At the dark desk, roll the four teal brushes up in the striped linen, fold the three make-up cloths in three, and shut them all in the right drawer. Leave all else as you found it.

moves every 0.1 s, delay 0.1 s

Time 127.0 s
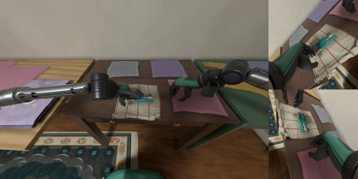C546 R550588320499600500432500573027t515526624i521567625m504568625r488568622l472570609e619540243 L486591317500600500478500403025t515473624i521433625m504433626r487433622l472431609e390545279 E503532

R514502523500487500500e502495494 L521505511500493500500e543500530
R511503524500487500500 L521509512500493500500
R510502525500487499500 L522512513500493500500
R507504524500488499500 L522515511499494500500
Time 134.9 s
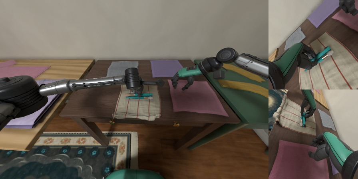C546 R558590337500600500412500547027t515526624i521567625m504568625r488568622l472570609e613542256 L504599335500600500487500401011t515466624i521440626m504441625r487444622l473444609e413549292 E503532

L499503502
hold
hold
Lt499496499i500503499m500501500r500501500
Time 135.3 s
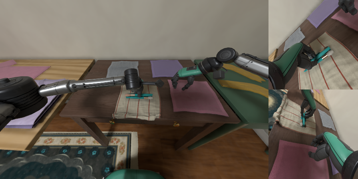C546 R558590337500600500412500547027t515526624i521567625m504568625r488568622l472570609e613542256 L504600336500600501486501401011t515466624i521440626m504441625r487444622l473444609e412549292 E503532

Lt499500500i500501500m500501500r500500501
Lt500501500i500499500m500499500r500499500l500499500
Lt500502500i500498500m500498500r500498500l500498500
Lt500502500i500497500m500497500r500497499l500497500
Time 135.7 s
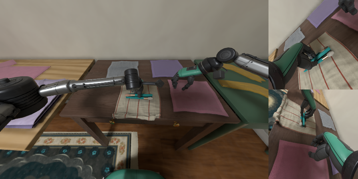C546 R558590337500600500412500547027t515526624i521567625m504568625r488568622l472570609e613542256 L504600336500600501486501401014t515468625i521439626m503440626r487443622l473444609e412549292 E503532

Lt500502500i500497500m500496500r500497500l500496500
Lt500503500i500497500m500495500r500492500l500492500
Ll500491500
hold
